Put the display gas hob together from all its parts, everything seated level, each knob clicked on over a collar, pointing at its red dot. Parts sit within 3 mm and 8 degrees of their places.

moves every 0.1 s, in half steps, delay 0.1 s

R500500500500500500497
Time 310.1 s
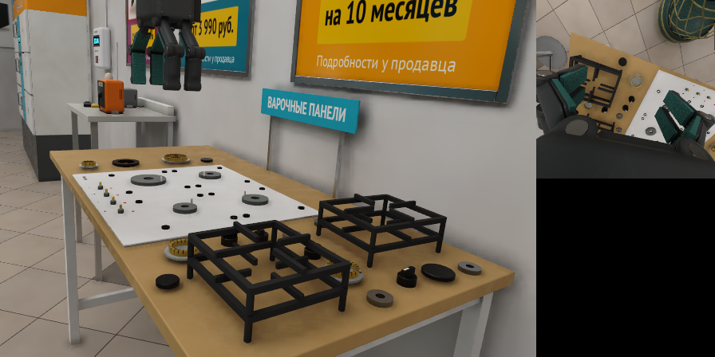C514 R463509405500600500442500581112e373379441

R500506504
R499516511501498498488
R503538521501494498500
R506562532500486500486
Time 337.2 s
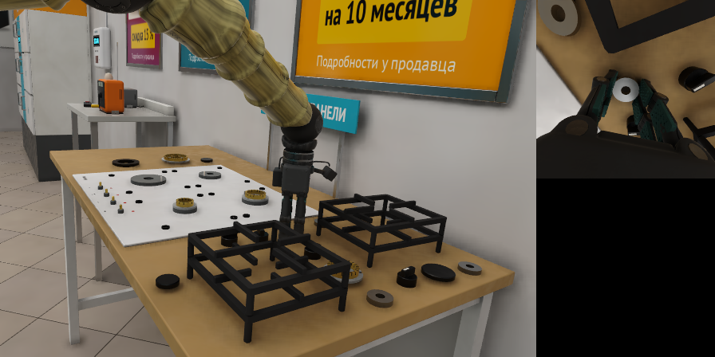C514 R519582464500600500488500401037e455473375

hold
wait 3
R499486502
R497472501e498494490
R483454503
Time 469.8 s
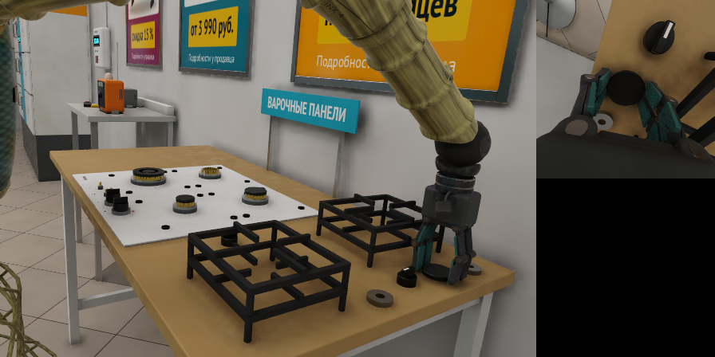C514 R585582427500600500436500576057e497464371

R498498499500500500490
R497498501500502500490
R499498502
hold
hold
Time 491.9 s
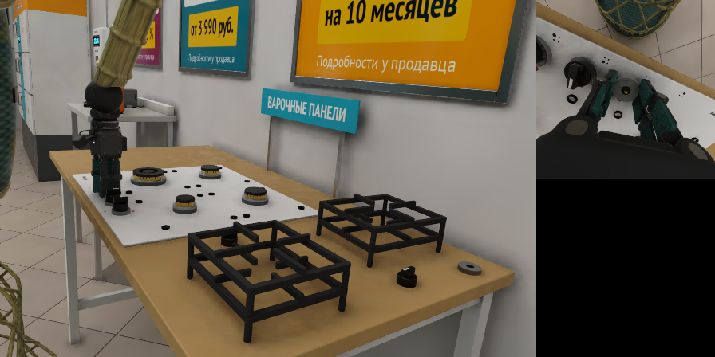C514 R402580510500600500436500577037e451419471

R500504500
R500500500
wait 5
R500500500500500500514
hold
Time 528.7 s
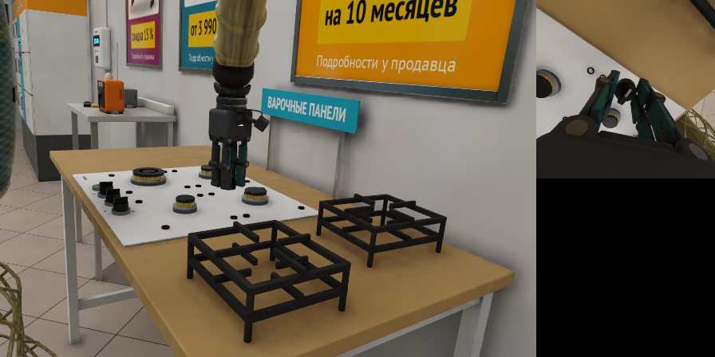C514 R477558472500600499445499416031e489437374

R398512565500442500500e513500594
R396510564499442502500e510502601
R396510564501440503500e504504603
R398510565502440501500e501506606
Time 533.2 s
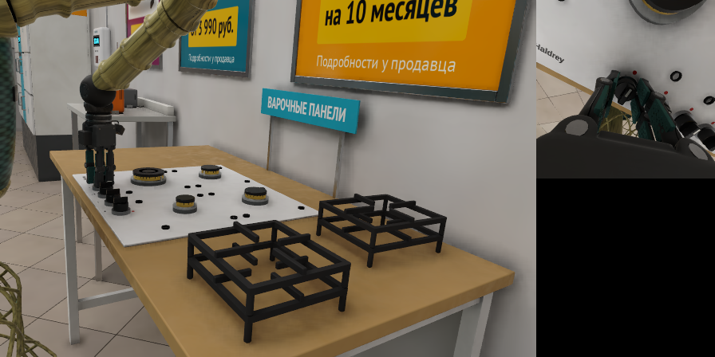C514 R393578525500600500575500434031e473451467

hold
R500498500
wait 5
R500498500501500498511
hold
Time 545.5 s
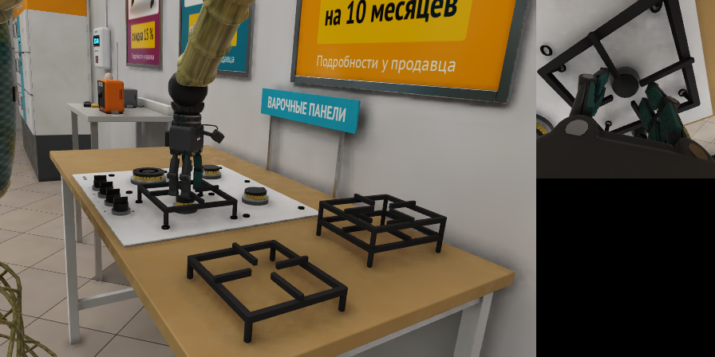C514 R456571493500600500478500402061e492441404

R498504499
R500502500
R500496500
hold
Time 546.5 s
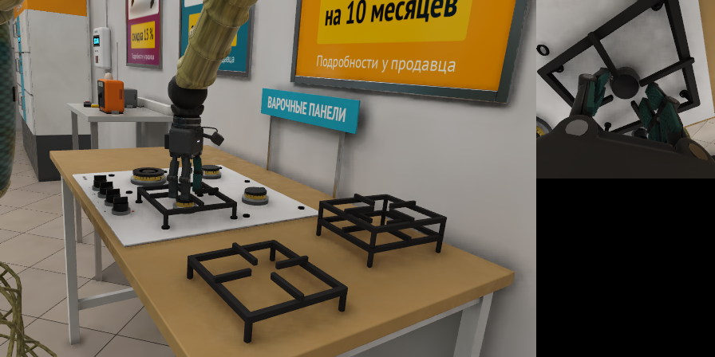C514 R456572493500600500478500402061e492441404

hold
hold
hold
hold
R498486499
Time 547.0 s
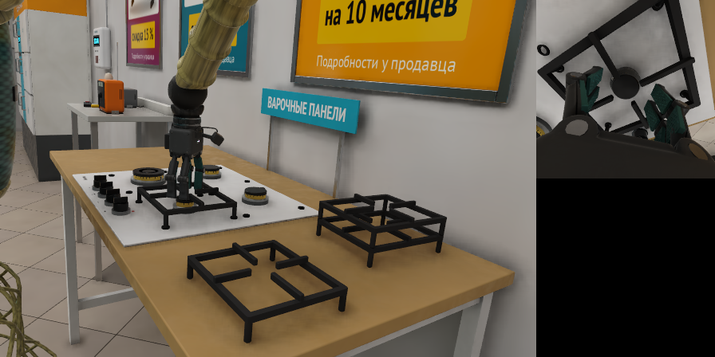C514 R456572493500600500478500402079e492441404

R502472496
R512462477
R522462451e492482431
R537472427e494490401
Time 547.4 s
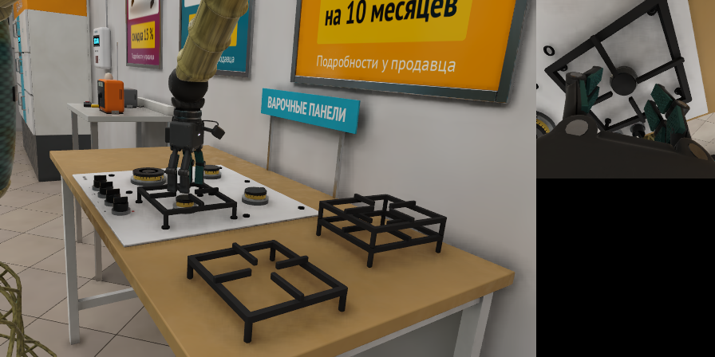C514 R459565487500600500478500402079e491436395

R547486410e492498386
R549492402e487502379
R549492402498500499503e481506381
R551494403e477510381
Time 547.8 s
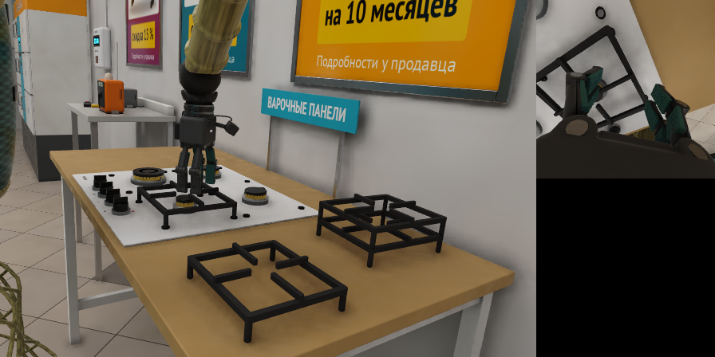C514 R468562469500600501478501402079e488437369

R551496403e471514383
R551496403e465514382
R549496402e461520386
R549494402e455524388
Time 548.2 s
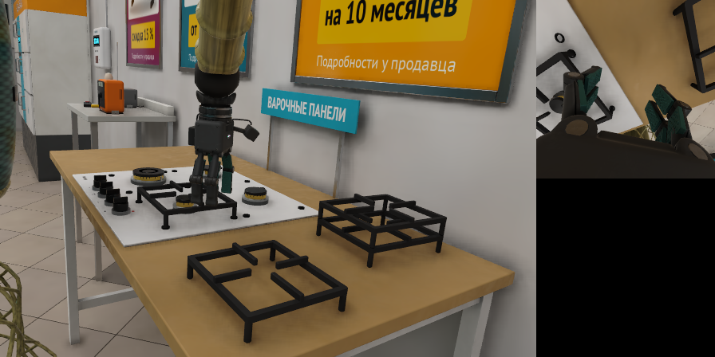C514 R479561448500600501478501402082e480441342

R551494403e451528393
R551496403e448534398
R551498403e445536403
R552498401e442542406
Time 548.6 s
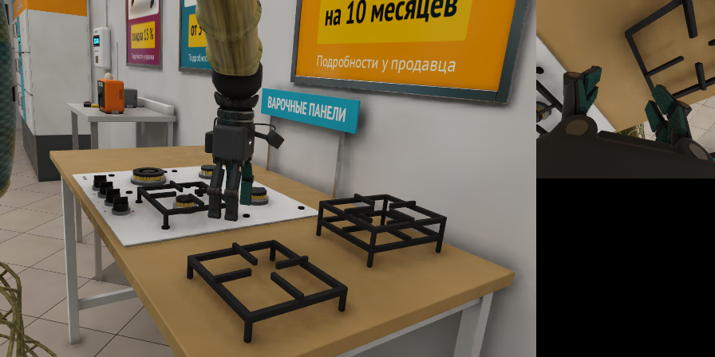C514 R490560426500600501478501402082e469449318

R551500403e443548413
R546504413e452548431
R538506429e462542450
R528510454
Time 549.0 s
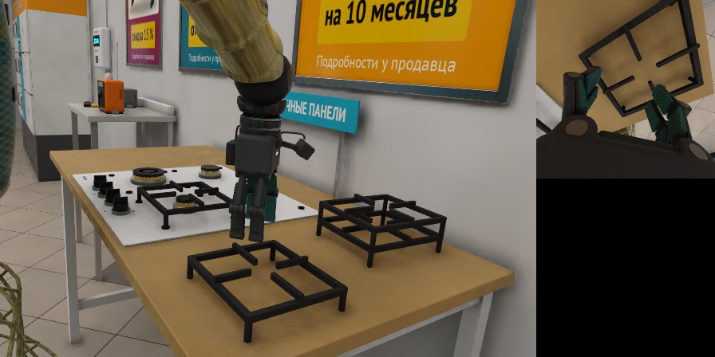C514 R501561406500600501478501402082e457460301

R515510474
R508506488
hold
hold
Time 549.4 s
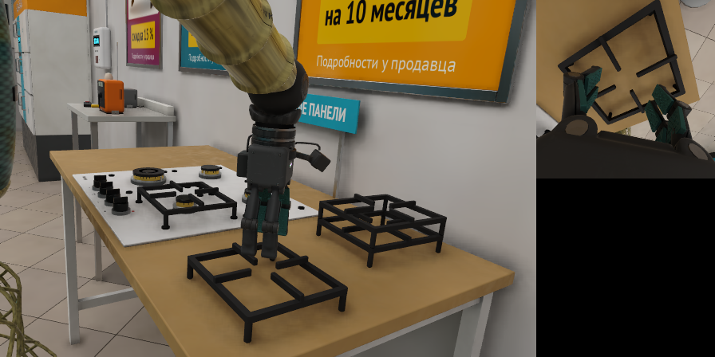C514 R504563401500600500478500402082e456462299

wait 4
R499498502
hold
hold
R499500502
hold
R499502502
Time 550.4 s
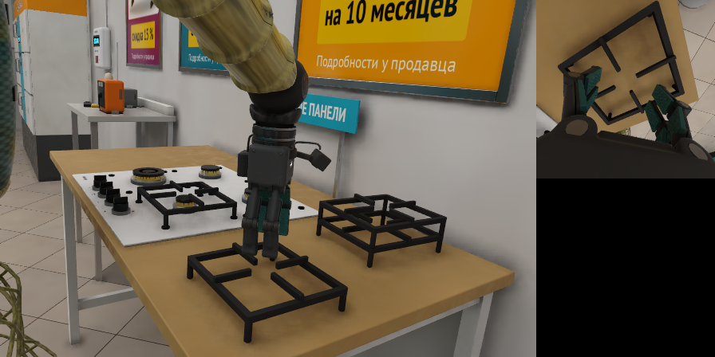C514 R504563401500600500478500402082e456462300

R499512502
R499524502
R499538502
R499544502
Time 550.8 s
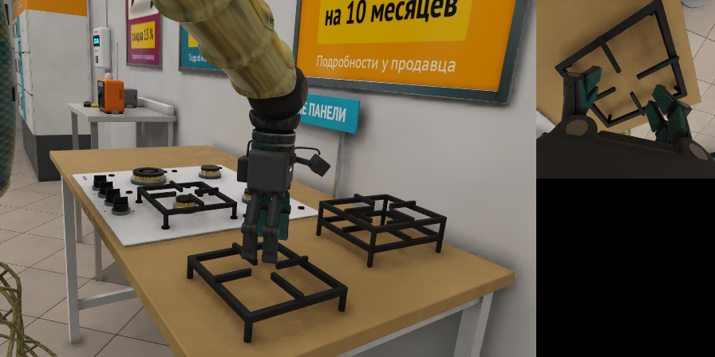C514 R504568401500600500478500402082e458462301

R497536501
R497522501
hold
hold
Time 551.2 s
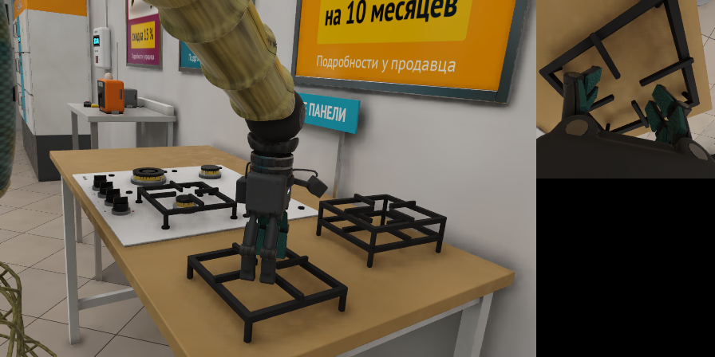C514 R503574401500600500478500402082e460462303

R501498503500500500460
R499500502500500500460
R500500500500500500460
R500500500501500498460
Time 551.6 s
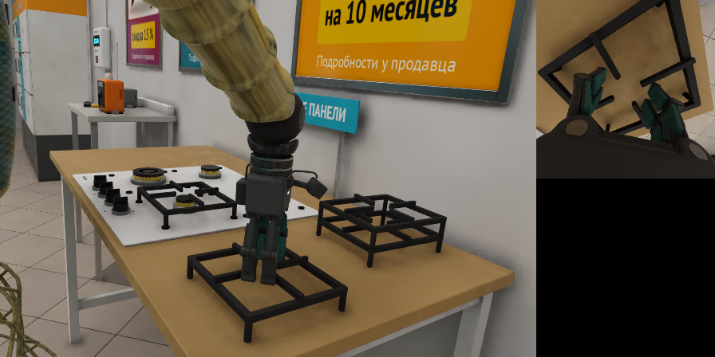C514 R503574401500600499478499402061e460462303

R500500500501500498490
R499500502501500498490
R499500502501500498490e496510494
hold
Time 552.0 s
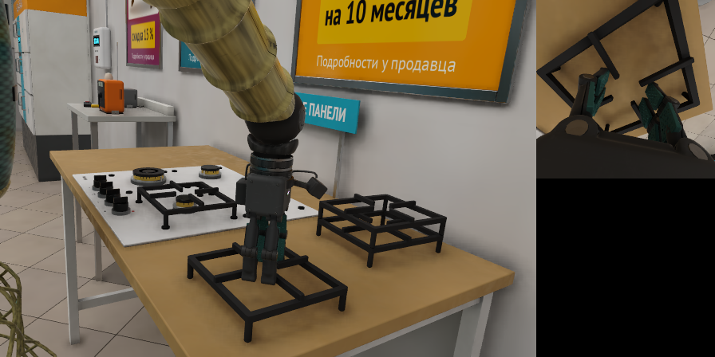C514 R503574401500600499478499402061e460462303

hold
hold
hold
R500488500
R501472503
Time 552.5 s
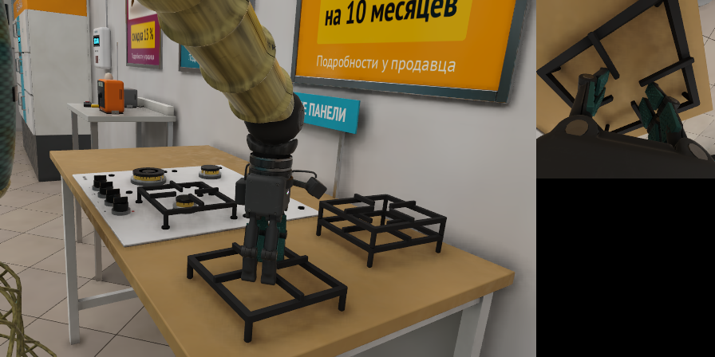C514 R504573401501600500478500402061e459463302

R497446514
R496430531
R495432564e526452542
R495448594e551440577
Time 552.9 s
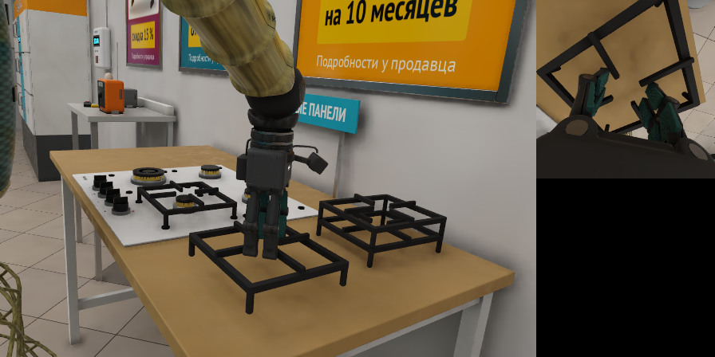C514 R503561408501600500478500402061e461456306

R496464606e558438594
R495470607e555446597
R492470606e550454597
R493472604
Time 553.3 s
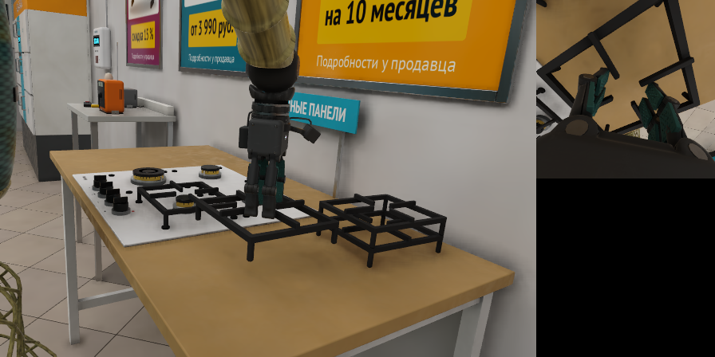C514 R502555431501600499478499402061e473444327

R495474607
R495476609e538470602
R493474608
R494474606
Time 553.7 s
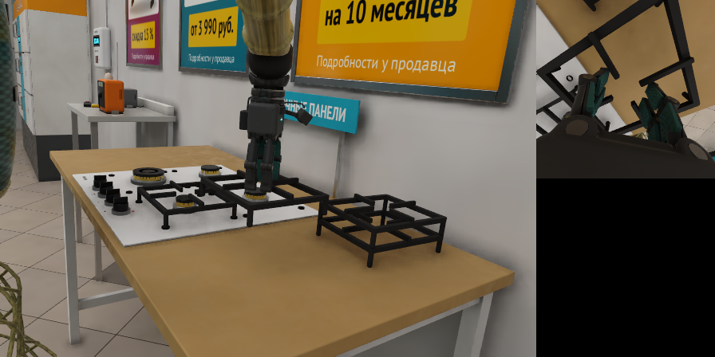C514 R501551454501600499478499402061e482436350

R495474607e525482598
R494476606
R494476606
R494476606e514490597
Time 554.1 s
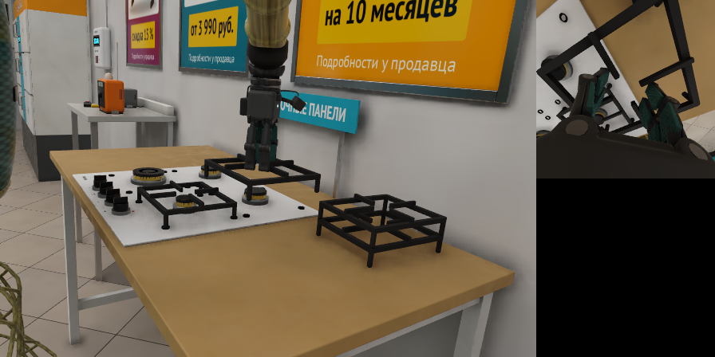C514 R500546478500600499478499402061e486432373

R495478607
R495486607
R495500607e509510598
R495514605
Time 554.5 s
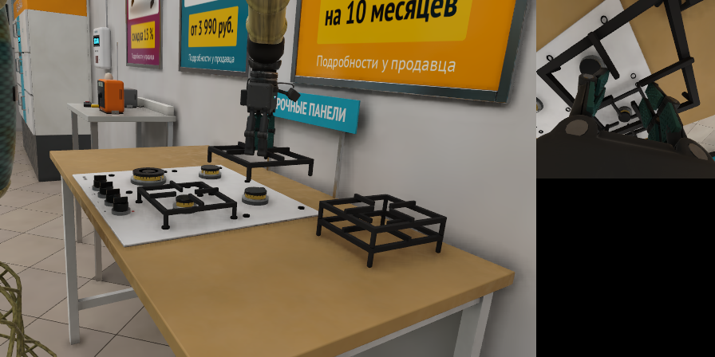C514 R499544501501600499478499402061e489432395

R496538592502500501500
R497558577
R498570553e513548567
R500568531
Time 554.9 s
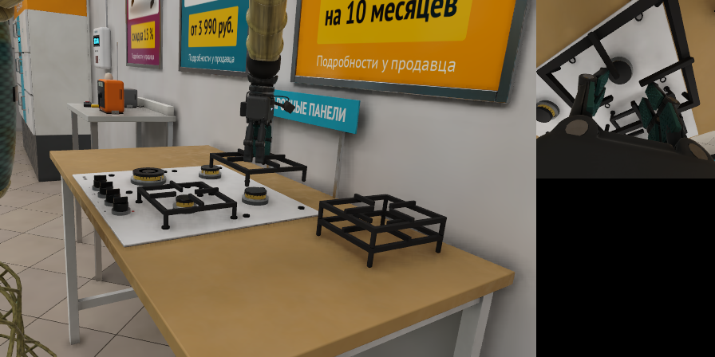C514 R498557518500600499478499402061e491440414

R500554513
R500538504
R501522503
R500516500
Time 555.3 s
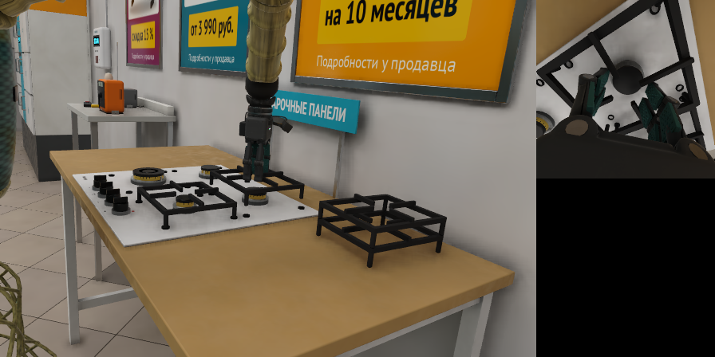C514 R498567521500600500478500402061e492446418

R499510497
R498504499
hold
hold
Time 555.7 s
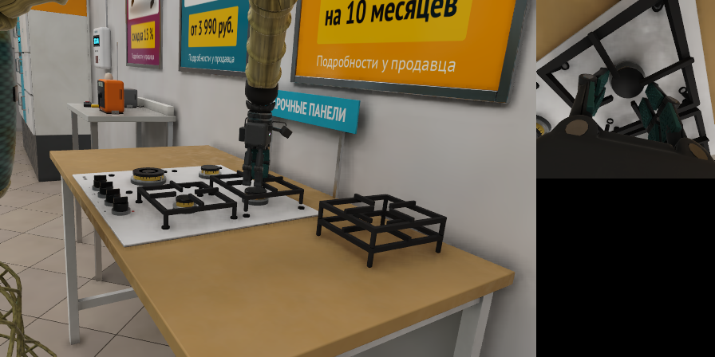C514 R498569521500600500478500402061e492447419

hold
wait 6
R499494497
hold
hold
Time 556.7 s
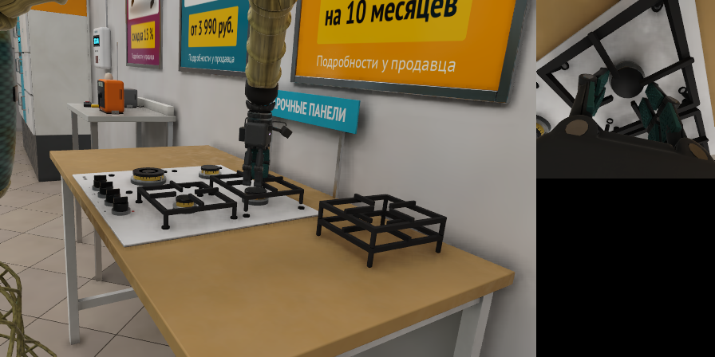C514 R498569520500600500478500402061e492446419

hold
R500496500
R502500496
R500502496e504508496
R500502496
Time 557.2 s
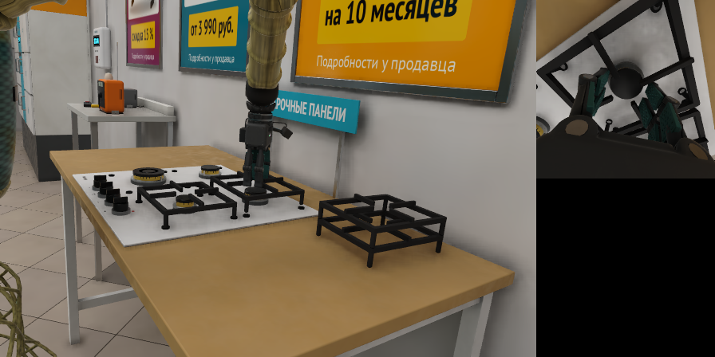C514 R498570520500600500478500402061e493447418

R501504498
R500506500
R498506499
R498504499
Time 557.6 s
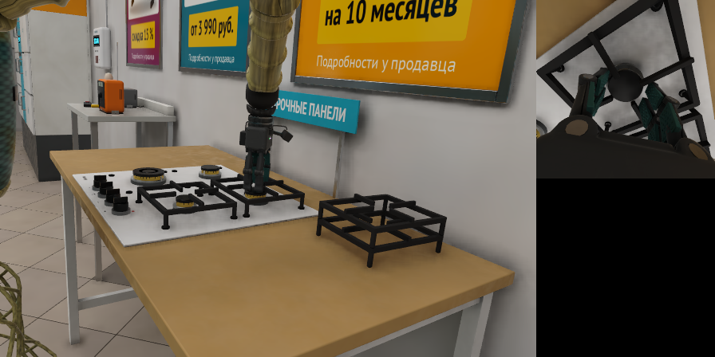C514 R498572519500600500478500402061e493448419

R498502499
hold
hold
R500502500500500500518
R498500499
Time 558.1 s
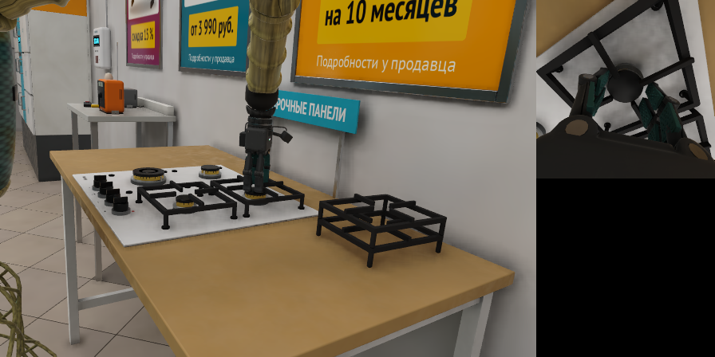C514 R498572519500600500478500402061e493448419

hold
hold
hold
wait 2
R500486500
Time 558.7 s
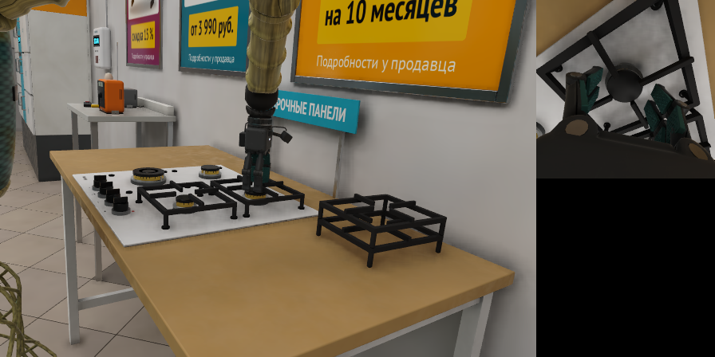C514 R498572519500600500478500402079e493448419

R503472499
R519458485
R538454468e502484447
R560462447e506494434
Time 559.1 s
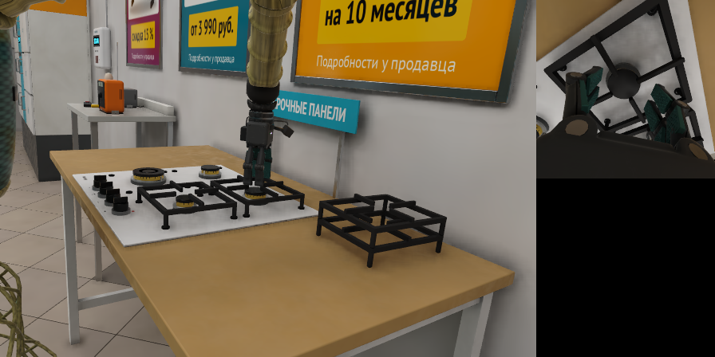C514 R501565517501600500479500402079e493445413

R575474435500502500503e507500428
R581480431
R580480430500504500500
R580480430
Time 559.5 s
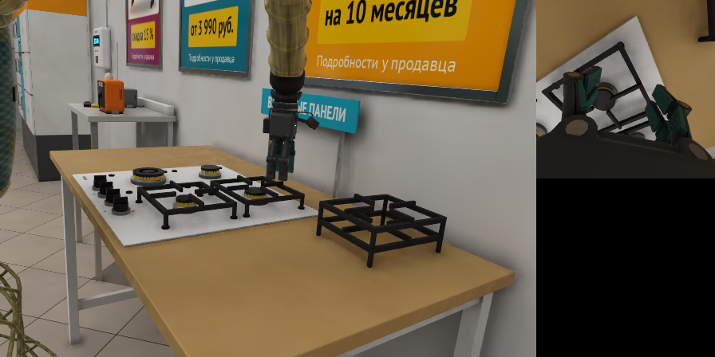C514 R517560503500600500477500403082e494445398

R581482428500502500500e504510439
R582484429500504500500e503514441
R581484431e501512449
R580482430498504499500e500510455
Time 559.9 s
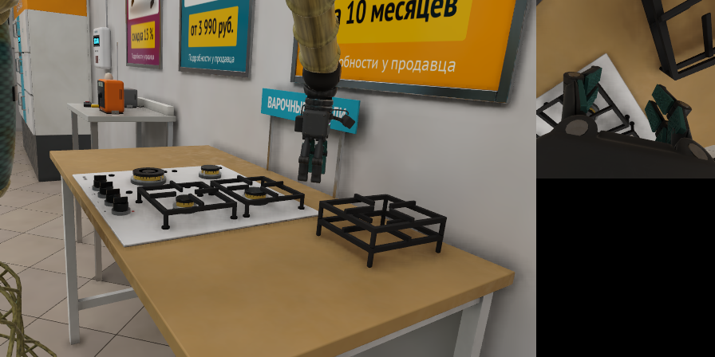C514 R536556487500600501475501403082e495447385

R580482430e500510460
R581486431498502499500e499514462
R581488433500504500500
R572492437
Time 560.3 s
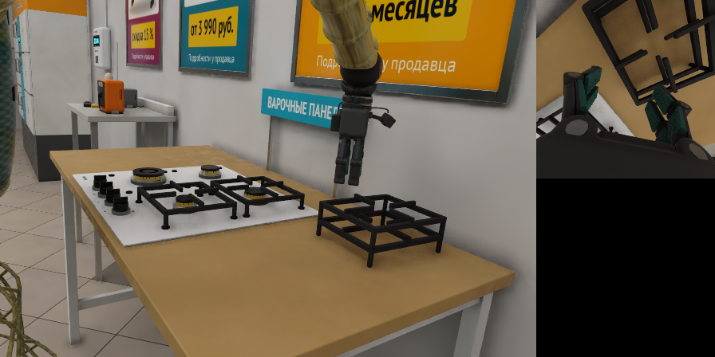C514 R554553472500600500473500404082e495450376

R559494449
R538502468499500497500
R521506484
R508506493
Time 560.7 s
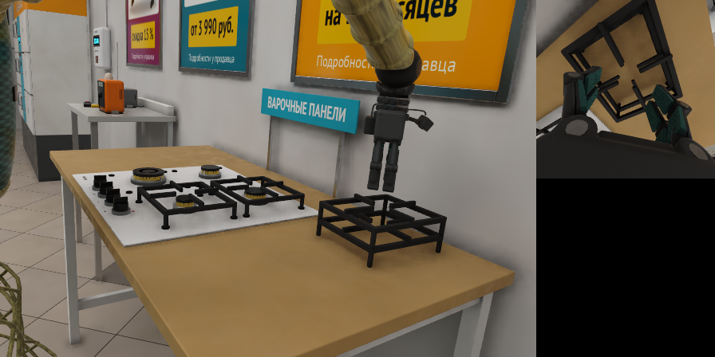C514 R565552462500600500472500404082e495452374

hold
hold
hold
hold
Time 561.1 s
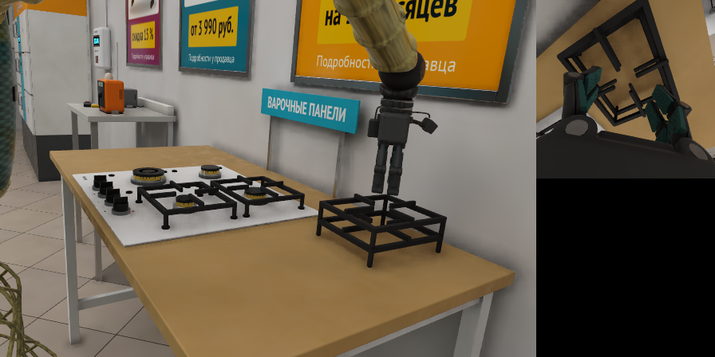C514 R566553461500600500472500404082e495452373

hold
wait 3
R500512504e504512502
R500526504e505518503
R499540502e508520506
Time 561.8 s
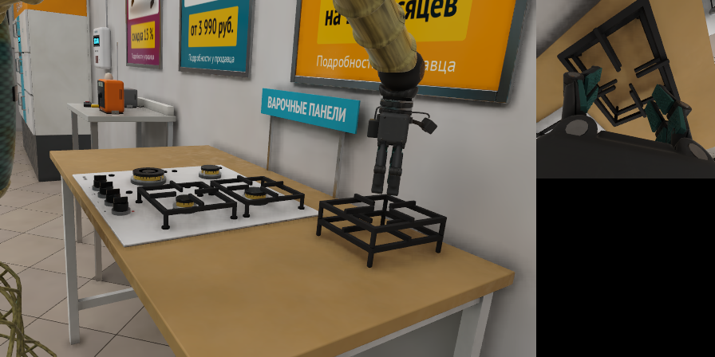C514 R566555461500600500472500404082e496454374

R499542502e507518508
R499536502e505516507
R499522502e503510504
Re502506501
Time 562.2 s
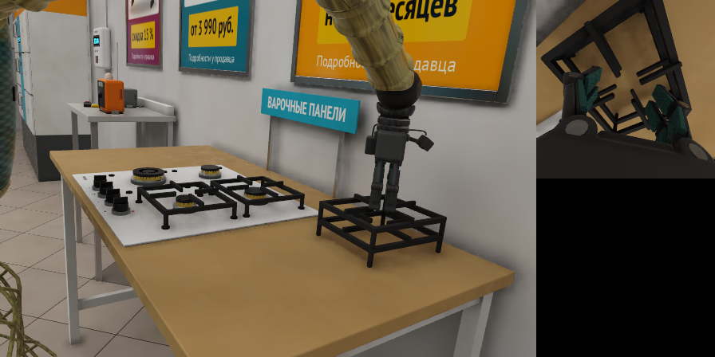C514 R566563462500600500472500404082e497458375

hold
hold
R500500500500500500460
R500500500500500500460
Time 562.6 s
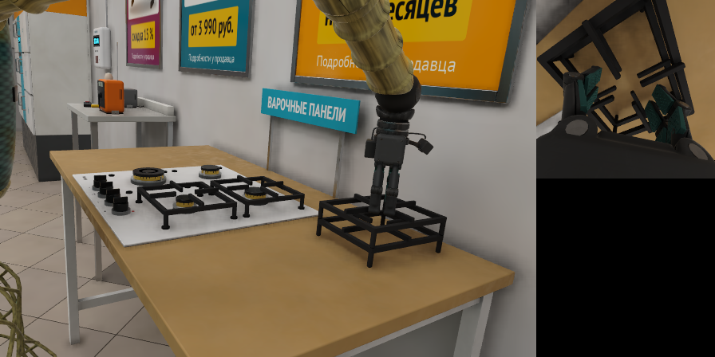C514 R566564462500600500472500404082e497458375

R499500502500500500460
R499500502500500500460
R499498502500500500490
R499498502500500500490
R499498502500500500490
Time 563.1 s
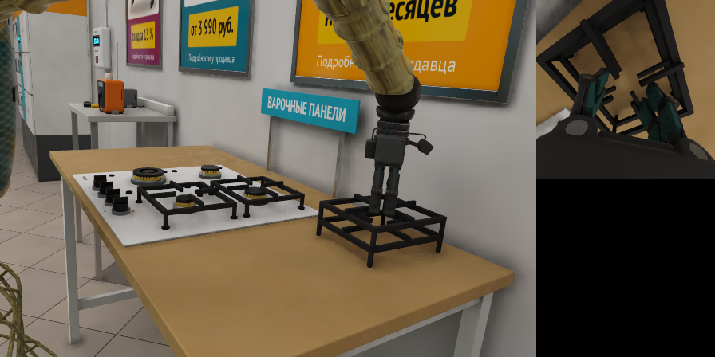C514 R566564462500600500472500404061e497458375

hold
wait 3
R498486499
R496472503
R481460520500502500500
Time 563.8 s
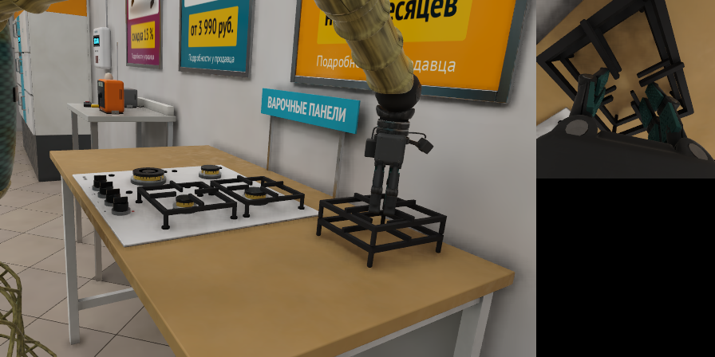C514 R565561462500600500471500404061e496457375

R461456543
R443462565500506500500e496472525
R432476578500512500500e498476535
R426488581500520500500e497476546
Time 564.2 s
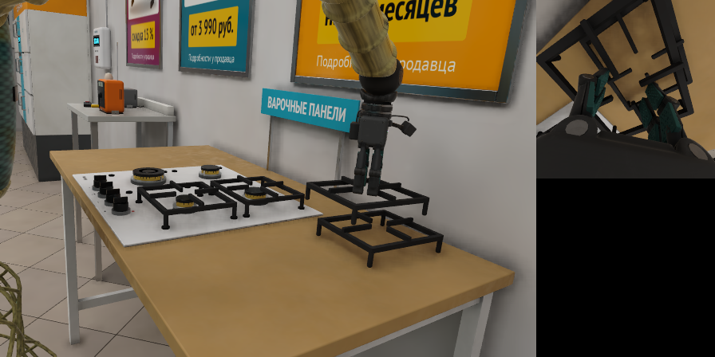C514 R555555475500600500466500406061e495451381

R427490580500526500500
R428488582500530500500
R428488582500532500500e495474560
R426492581500532500500
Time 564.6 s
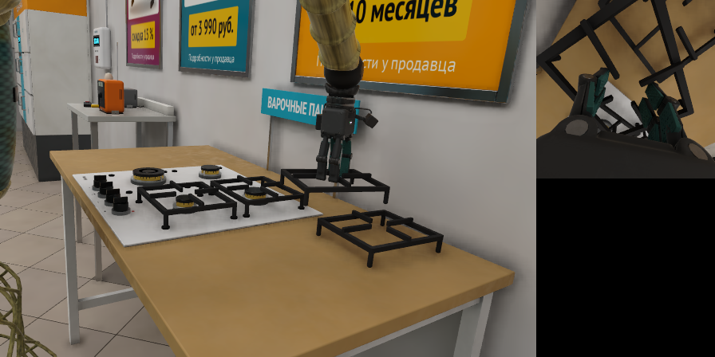C514 R538554492501600499445500417061e494445393

R427494580502532501500
R427492580502532501500
R428490580500532500500e485480571
R428490580500532500500e484484572
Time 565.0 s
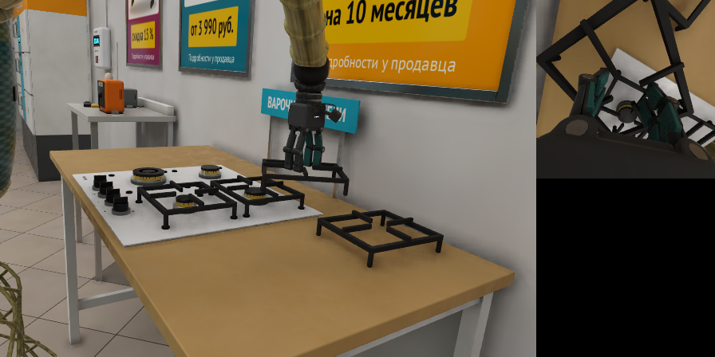C514 R521554512500600499423500436061e491439409

R427492580500532500500e480482575
R427490580500532500500
R426490581502532501500
R428490580502532501500e471484580
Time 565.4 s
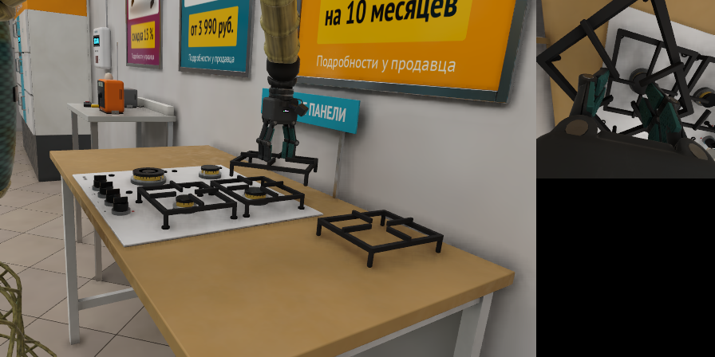C514 R504553530500600500409500459061e486435426

R428492580500532500500e470488579
R428492580500532500500e465488579
R428492580501532498500e461488579
R427490580501532498500
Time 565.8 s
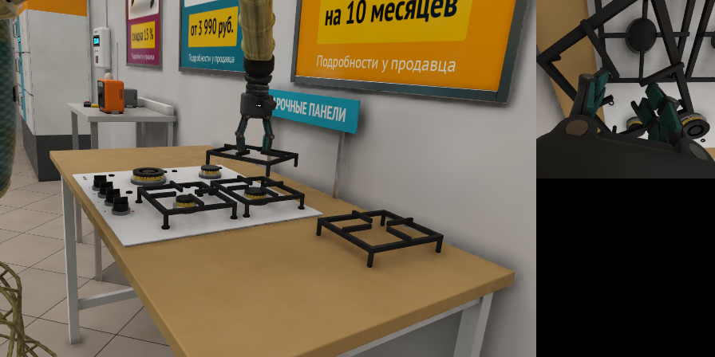C514 R491552546500600499402500481061e478432444

R427492580502532501500
R428496580502532501500
R428504580500532500500e453506580
R429514579500528500500e454516578
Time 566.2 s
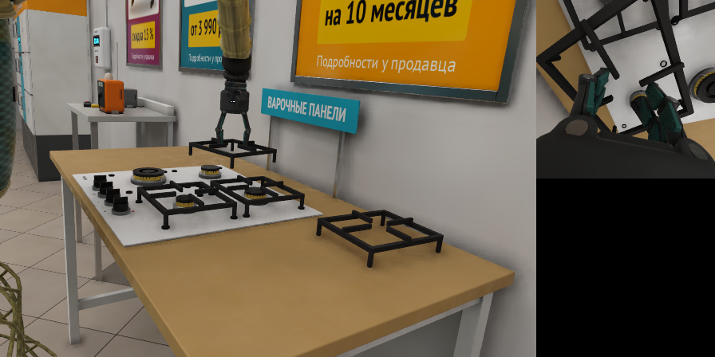C514 R475553564500600499400500507061e467431462

R432526573501524498500e455522576
R445538560503518499500e463526564
R460544545502510501500e476534553
R476542526e489534535
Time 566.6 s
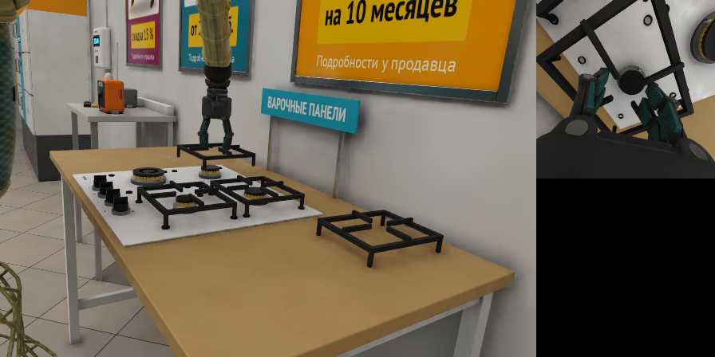C514 R462563578500600499402500522061e459438477

R489534513e495524520
R496524503501500498500e499516511
R498514499e499508506
R500506500
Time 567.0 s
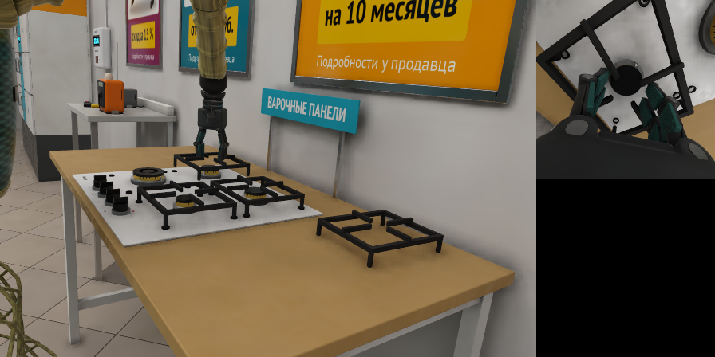C514 R461569580501600500402501522061e458442481

R500502500
hold
R499496497
hold
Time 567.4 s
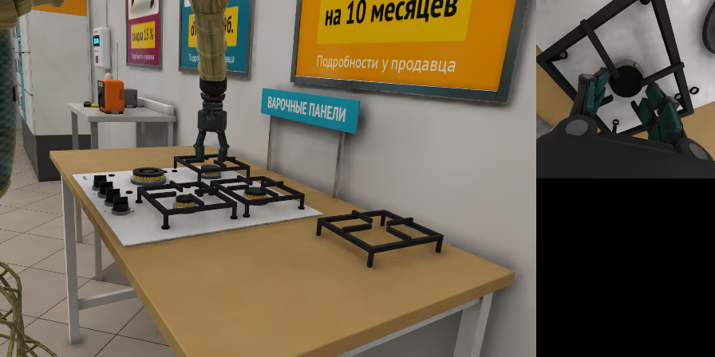C514 R461570580501600500402501522061e458443481

hold
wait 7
R499496497
R498498495
R499500493
